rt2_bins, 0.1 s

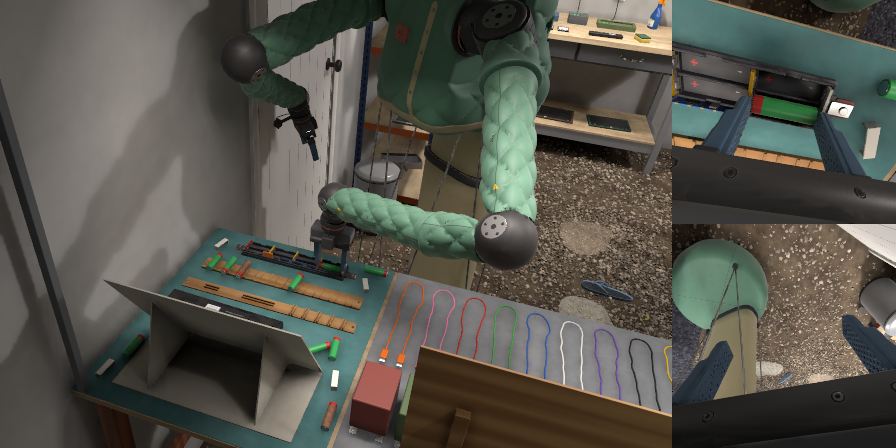R 226 -394 86, -29 0 -96, -19 -98 6, 110. L 470 145 36, 0 0 -100, -63 77 0, 64. Base. Camera 1153 1152 1004, -47 -68 -57, -84 53 6

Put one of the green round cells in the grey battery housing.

0 128 128 128 128 128 128 0 128 129 128 128 128 128 70 128 128 128
